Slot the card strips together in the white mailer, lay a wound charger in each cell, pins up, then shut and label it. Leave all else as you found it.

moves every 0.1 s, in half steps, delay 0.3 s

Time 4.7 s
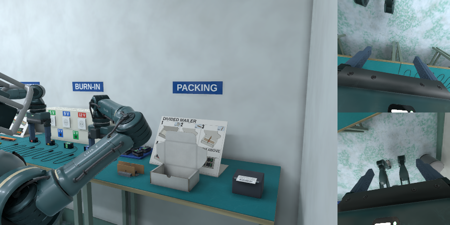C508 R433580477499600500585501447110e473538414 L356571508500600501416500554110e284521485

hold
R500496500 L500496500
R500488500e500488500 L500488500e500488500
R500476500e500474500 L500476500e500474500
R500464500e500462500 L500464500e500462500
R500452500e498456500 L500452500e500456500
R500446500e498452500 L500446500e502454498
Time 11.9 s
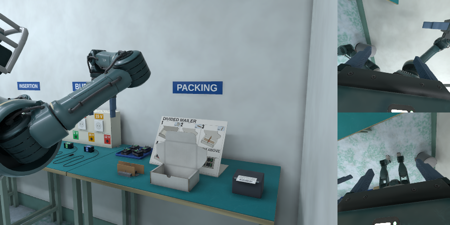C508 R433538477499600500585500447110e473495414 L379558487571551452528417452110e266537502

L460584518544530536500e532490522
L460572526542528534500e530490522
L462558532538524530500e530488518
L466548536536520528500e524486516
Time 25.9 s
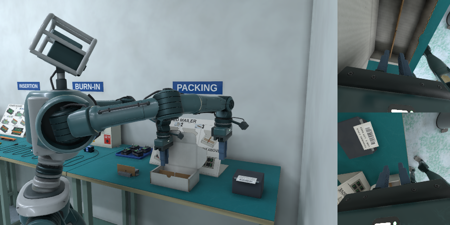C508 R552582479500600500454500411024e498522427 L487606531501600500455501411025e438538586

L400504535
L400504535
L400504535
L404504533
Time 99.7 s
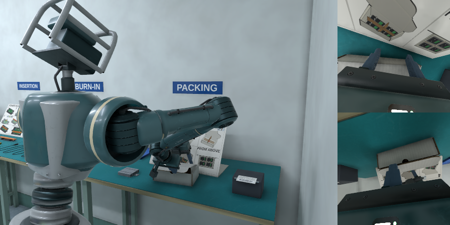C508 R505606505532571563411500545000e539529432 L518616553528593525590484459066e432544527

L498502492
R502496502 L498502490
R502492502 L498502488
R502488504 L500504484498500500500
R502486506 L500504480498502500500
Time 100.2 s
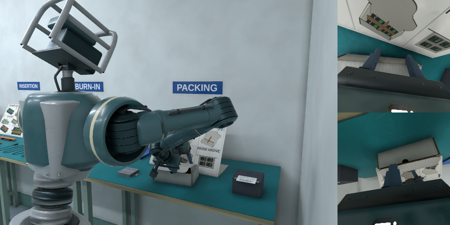C508 R505606505532571563411500545000e539528432 L518616553528593526590484459066e432544528

R502488508 L502504476498504500500
R504492508 L502504470498506500500
R504496510 L502504468
R506496510 L502504468496504500500
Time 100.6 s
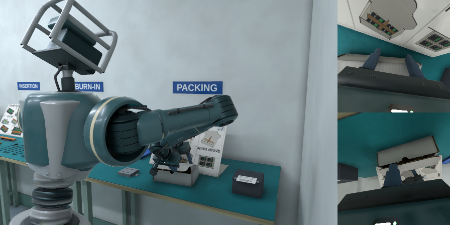C508 R505604505532571562411500545000e539527432 L518616552529592526589484458066e431543528

R504498510 L502504470496506500500
R504500508 L500504470
R504504508 L500504474498504500500
R504508508 L502504476498504500500
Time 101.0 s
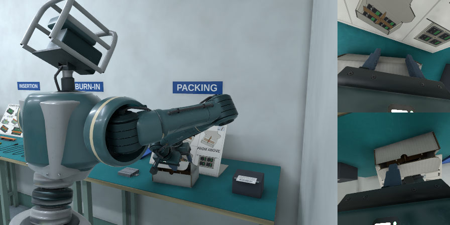C508 R505603506532571562411500545000e539527431 L518616548529592525588484455066e431543529

R502510506 L502504478498504500500
R502510506e496502508 L502504476496506500500
R502510506 L500504480
R504510506 L500504484498502500500
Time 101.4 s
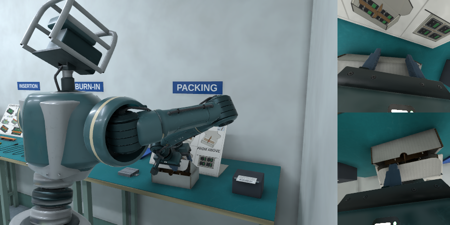C508 R506605507532571563411500545000e539528432 L518616545530592524587484453066e430542529

R502510504 L500504484498502500500
R502508502 L500504484
R502504502 L500504484498502502500
hold
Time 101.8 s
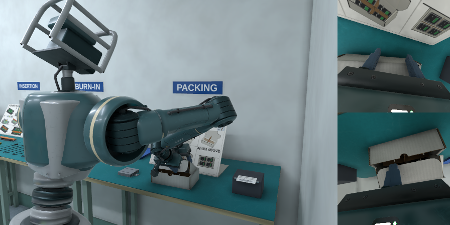C508 R506607508532571563411500545000e539528433 L518616543531592523586484451066e430542529

hold
hold
R502506502494502504500
R502512502486502508500
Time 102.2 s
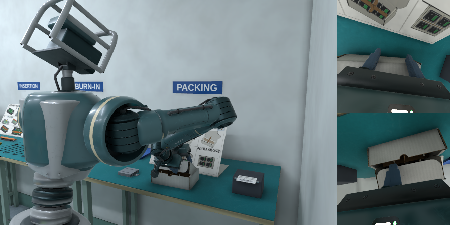C508 R506607508532571563411500545000e539529433 L518616543531592523586484451066e430542529

R502514500478500510500
R502516500476500510500
R500514500480500508500e490484512
R498514498486500508500e490488512
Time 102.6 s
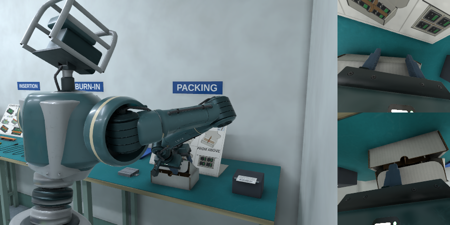C508 R506609507529578556411500546000e538527434 L518616543531592523586484451066e430542529

R498512496492500504500e496496506
R498512496
R498512496
hold
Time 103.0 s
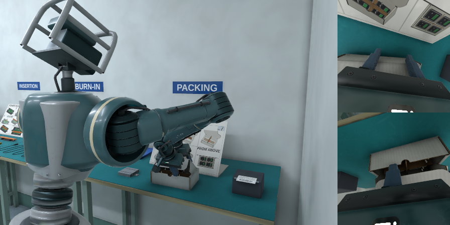C508 R506611507525584548411500546000e537525435 L518616542531592523585484451066e430542529

hold
R500510498488496506500
R500506500480492510500
R502506500478494512500
R502504500478498510500 L500504494
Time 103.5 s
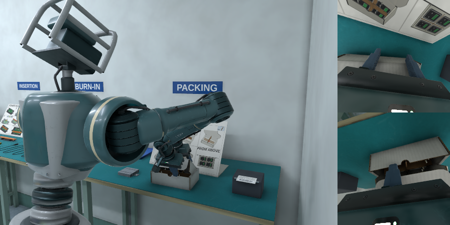C508 R506611507525584548411501546000e537524435 L518616542531592523585484451066e430542529

R502504500478500508500 L492496502498498500500
R502504502480500508500 L482486510498496502495
R502504502480500508500 L464472518494496504500
R502504502480500510500 L452462522488496508495
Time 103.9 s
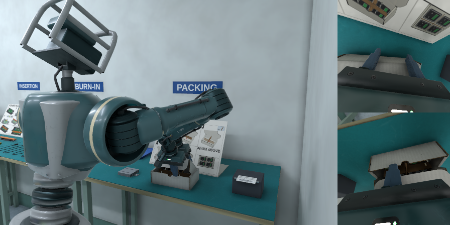C508 R506611507516592535409500542000e535522437 L518616542531592523585484451066e430541530

R502502500476500510500 L440460518482496516495
R502502500476500510500 L438462508480498522495
R500502502478500510500 L450468494480498526495
R500502502480500510500 L460474482480498528495
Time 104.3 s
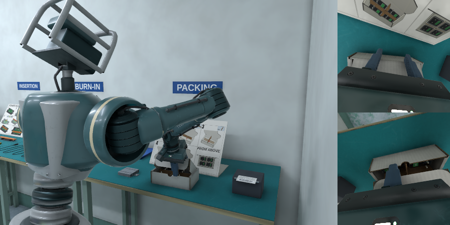C508 R506611507510597521409500542000e534523439 L510610546526595518588485454056e423537535

R498502500488500506500 L470480472482498526495
L474486470486498522495
R500502500498500500500 L480494472492500514495
L486500478496500506495
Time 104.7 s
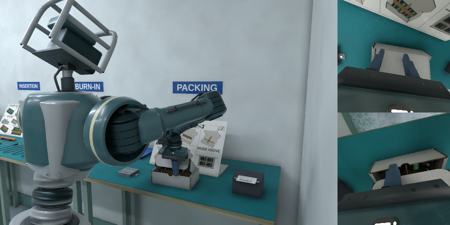C508 R506612507502600506409500542000e533525442 L500603544508600505590495458046e422534535

L492504486498500500495e496494504
L498502496500500500495e498492500
Re496492502 L502500500500500500495
L502500500500500500495
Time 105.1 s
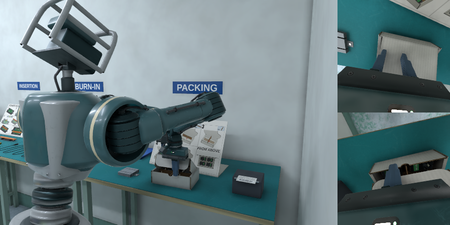C508 R506612507502600505409500542000e532525442 L496602539500600500591500458036e422533535

L500500500500500500495
L500502500500500500495
L500502502500500500495
L500502502500500500495
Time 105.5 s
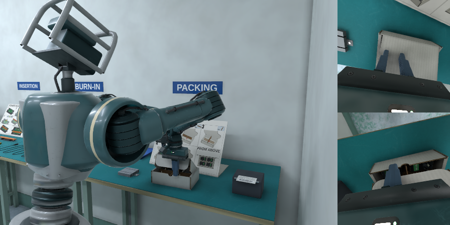C508 R506612507502600505409500542000e532524443 L496602538500600500591500458026e423532535

L500502502500500500495
L500502502500500500495
L500502502500500500495
L500500502500500500496
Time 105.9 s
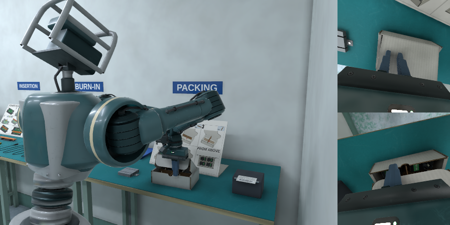C508 R506612507502600505409500542000e532524443 L496602539500600500591500458016e423532535

L500500500500500500497
hold
L500500500500500500497
L500502500
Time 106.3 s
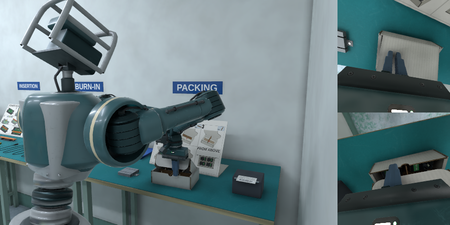C508 R506612507502600505409500542000e532524443 L496602539500600500591500458005e423532535

R502504502 L500506496500498500500
R502506502 L498510494
L498510494500498500500
L498512494
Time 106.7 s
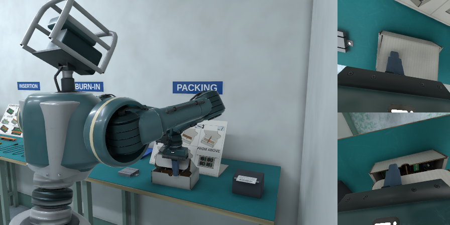C508 R506612507502600505409500542000e532524443 L496602539500600500591500458000e423532535

L496514492
L496516490
L496520490
L496522488
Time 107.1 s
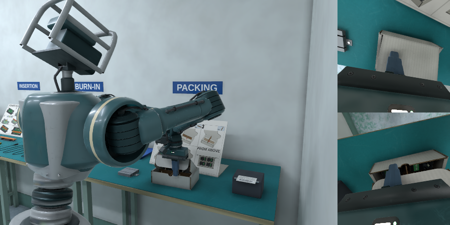C508 R506612507502600505409500542000e532524443 L496603538501600501592500460000e422532535

L496526486
L496520492
L498516494
L498514494
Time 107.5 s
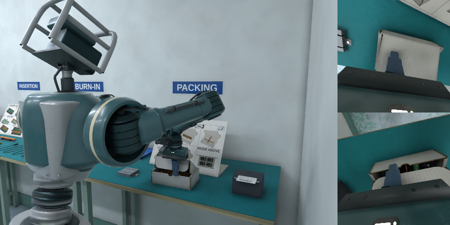C508 R506612507502600505409500542000e532524443 L495604537501600501591500460000e422533535

L498510496
L498510496
hold
hold
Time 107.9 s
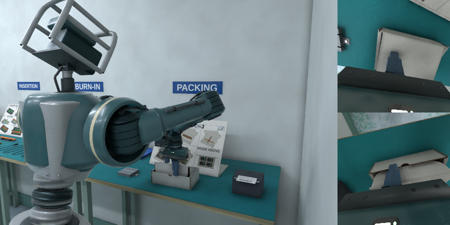C508 R506612507502600505409500542000e532524443 L495606536501600501591500460000e422534535

R500496496
R498486486
R498478470502502500500 L498514496
R504476454506504500522 L498518494
R536482450522516504500 L498522494
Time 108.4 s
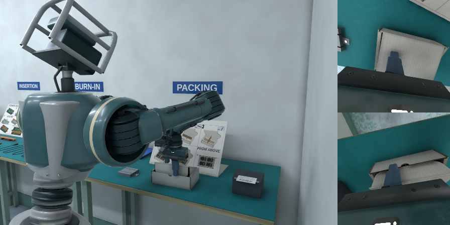C508 R506611507502600504409500542000e532523442 L495606536501600501591500460000e422534535

R568488458540530508500 L498526494498500502500
R592494463552538512500 L498530492
R598494467556540514500 L496534492
R598492469556538518500 L496540492
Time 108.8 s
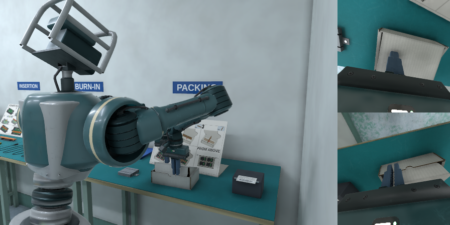C508 R510607498502599515413494548015e541520425 L495606536501600501592499460000e422534535

R598492467556538522500e515568332 L496544492
R600490467556536526500 L496548492
R600490465554532526500 L496552492
R576492474542522520500 L496554492
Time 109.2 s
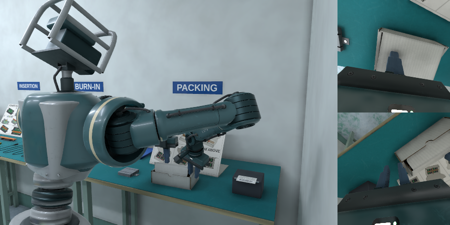C508 R529604490502585553431463562022e547529391 L495607536501600501592499460000e422534535

R546496486526510514500e490504462 L496556492e504524500
R532498496516506512500e494492484 Le508524496
R528498496514506510500e498486492 L496558490e506524498
R498506504496498498500e502500504 L504504504500500500505
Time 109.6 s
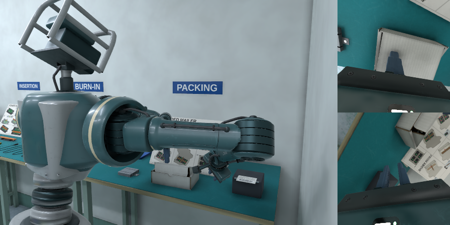C508 R546602483503563578451433556022e544536372 L495607536501600501592499460000e422534535

hold
hold
hold
R500500500
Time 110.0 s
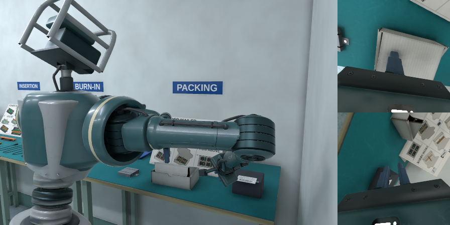C508 R548602483502560580453430554022e544535372 L495606537501600500592499460000e422534535

R504502500502502502500
R512500496508504506500 L498506498
R522498490514506510500e496508484
R524498490516506510500 L498508498498500502500
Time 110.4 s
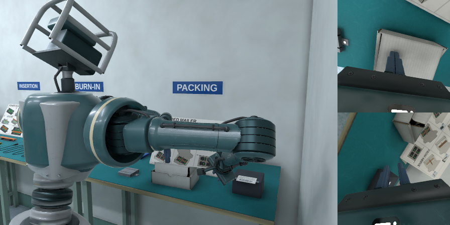C508 R548602483502560580453430554022e544535372 L495607537502600501592499460000e422534535

R524498490514504510500
R524496492514504510500e484552466 L498508496e502502498
R526494492514502510500e472592448
R532496480514502512500e472584446 L498510496
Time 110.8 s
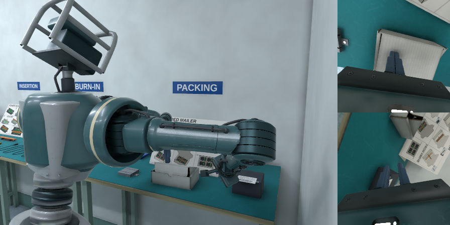C508 R552602481503553585460423549022e543535370 L495607537501600500592499460000e422534535

R540476478520502512500e474552454
R538482478522504512500e478542466
R544482480526506514500e478542470 L498512496500502502500
R548484480528508516500e482538480
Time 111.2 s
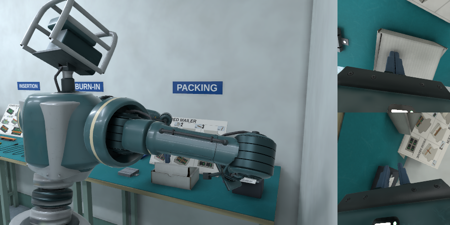C508 R555602480503548588466418546022e540546364 L495607537501600500592499460000e422534535

R546490482528506518500e486536488 L496514496
R546490484528506518500 L496516494498500502500
R558490478534508524500
R572488470542508530500 L496518494498500504500
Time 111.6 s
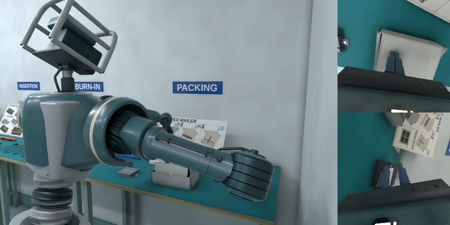C508 R563600475503533594476408533022e536553360 L495607537501600501592499460000e422534535

R564490470538506526500
R542492480526502518500
R520496492512500510500
hold
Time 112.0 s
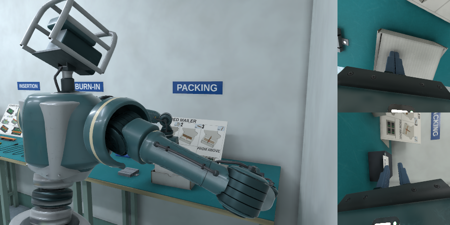C508 R576597470504508600494400508022e534562361 L495607537501600500592500460000e422534535

hold
hold
R502502500
R500502502500500500495
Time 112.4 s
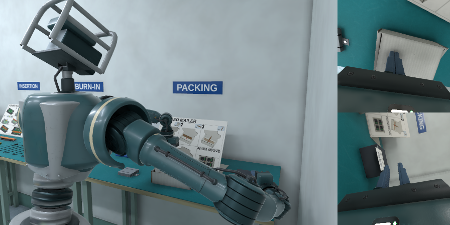C508 R580596468504500600500400500022e534564362 L495607537501600500592500460000e422534535

R486504508498502500500 L496516494
R468506518496502500495 L496512496
R442508528492504502500 L498508496
R420510539488506502497 L498506498
R404512545486506502500 L498502498
